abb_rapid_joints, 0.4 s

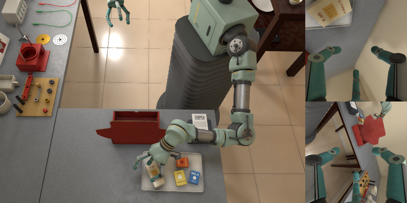R joints 29 66 -16 103 153 -92 24, 434 -278 274, 11 87 -47, 87 14 48, 89, tips 0 -53 147, 45 26 147, -45 26 147. L joints 38 59 -28 101 65 -90 -30, 595 484 182, 64 21 -74, -20 97 11, 83, tips 0 50 147, 43 -25 146, -43 -25 146. Torso joints 488. Base. Camera 697 699 1236, -21 -42 -88, -92 39 4
T_ROB_R: MoveAbsJ [28.8,65.6,-15.9,102.8,152.8,-91.7,24.1], vmax, fine, tool0;
T_ROB_R: g_MoveTo 88.6;
T_ROB_R: Set_thumb [0.0,-52.6,146.8];
T_ROB_R: Set_index [45.0,26.3,146.8];
T_ROB_R: Set_middle [-45.0,26.2,146.8];
T_ROB_L: MoveAbsJ [37.5,58.6,-28.2,100.8,65.3,-89.6,-30.0], vmax, fine, tool0;
T_ROB_L: g_MoveTo 83.3;
T_ROB_L: Set_thumb [0.0,50.0,147.0];
T_ROB_L: Set_index [42.8,-24.8,146.5];
T_ROB_L: Set_middle [-42.8,-24.8,146.5];
Set_torso [487.8];
Set_base [0.0,0.0,0.0];

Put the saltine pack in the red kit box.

T_ROB_R: g_MoveTo 89.2;
T_ROB_R: Set_thumb [0.0,-52.3,146.7];
T_ROB_R: Set_index [45.3,26.5,146.8];
T_ROB_R: Set_middle [-45.3,26.5,146.8];
T_ROB_L: MoveAbsJ [47.1,54.2,-36.4,91.4,77.2,-112.3,-26.0], vmax, fine, tool0;
T_ROB_L: g_MoveTo 82.9;
T_ROB_L: Set_thumb [0.0,49.8,147.0];
T_ROB_L: Set_index [42.9,-25.0,146.5];
T_ROB_L: Set_middle [-42.9,-25.0,146.5];
Set_base [0.0,0.1,0.0];
